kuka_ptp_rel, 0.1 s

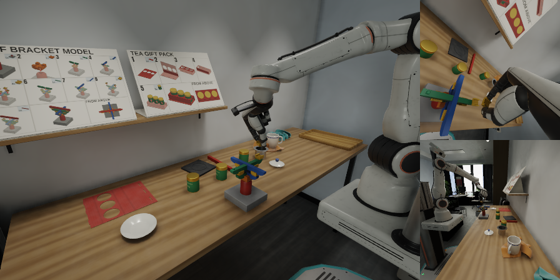R joints -55 1 111 -72 96 50, 420 247 255, -11 -36 -93, 95 -32 2, 10, tips 22 44 177, 22 85 179, 10 63 90, -14 61 80, -32 59 73. Torso joints 478. Base. Camera -115 841 536, 79 -52 -34, -55 -83 -1

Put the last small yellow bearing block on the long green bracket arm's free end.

PTP_REL {A1 -1.42, A2 1.14, A3 -1.44, A4 0.70, A5 -2.03, A6 -0.88}
GRIP(0.0)
